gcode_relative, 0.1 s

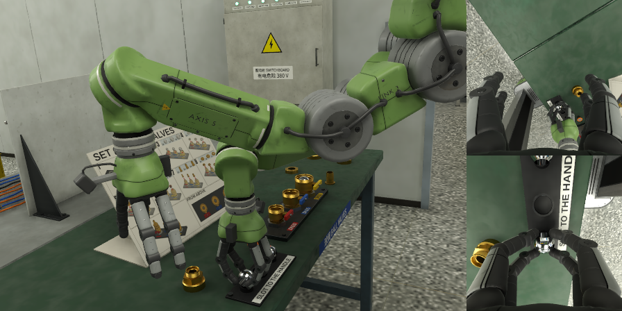R 372 210 35, 0 0 -100, -100 0 0, 15, tips 19 -15 146, 18 16 146, -18 15 146, -18 -15 146. L 414 433 214, 0 0 -100, 86 -51 0, 126, tips 18 74 147, 18 -74 147, -18 -74 147, -18 74 147. Base. Camera -11 891 532, 48 -83 -29, -88 -48 -8

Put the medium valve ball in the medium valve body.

T1 G91 G1 X0.1 Y0.0 Z3.9 A0.0 B0.0 C0.0 S0.1
